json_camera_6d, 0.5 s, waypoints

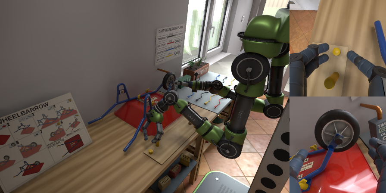R 247 -92 1303, -72 -15 68, 69 -1 72, 117, tips 0 -68 146, 12 65 147, -12 67 147. L 29 215 950, -22 97 -12, -80 -10 59, 33, tips 0 26 145, 12 -24 147, -12 -24 147. Base. Camera 730, 1 -88 -48
{"right": {"position": [0.247, -0.092, 1.303], "rotation": [0.099, -0.989, -0.112, 0.691, -0.013, 0.723], "gripper": 0.117, "thumb": [0.000, -0.068, 0.146], "index": [0.012, 0.065, 0.147], "middle": [-0.012, 0.067, 0.147]}, "left": {"position": [0.029, 0.215, 0.950], "rotation": [-0.564, -0.225, -0.795, -0.798, -0.102, 0.595], "gripper": 0.033, "thumb": [0.000, 0.026, 0.145], "index": [0.012, -0.024, 0.147], "middle": [-0.012, -0.024, 0.147]}, "base": [0.000, 0.000, 0.000]}

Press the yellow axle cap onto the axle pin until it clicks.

{"right": {"position": [0.247, -0.092, 1.302], "rotation": [0.099, -0.989, -0.112, 0.691, -0.013, 0.723], "gripper": 0.099, "thumb": [0.000, -0.058, 0.146], "index": [0.012, 0.056, 0.147], "middle": [-0.012, 0.059, 0.147]}, "left": {"position": [0.042, 0.226, 0.965], "rotation": [-0.584, -0.198, -0.787, -0.790, -0.084, 0.607], "gripper": 0.033, "thumb": [0.000, 0.026, 0.145], "index": [0.012, -0.024, 0.146], "middle": [-0.012, -0.024, 0.147]}, "base": [0.000, 0.000, 0.000]}
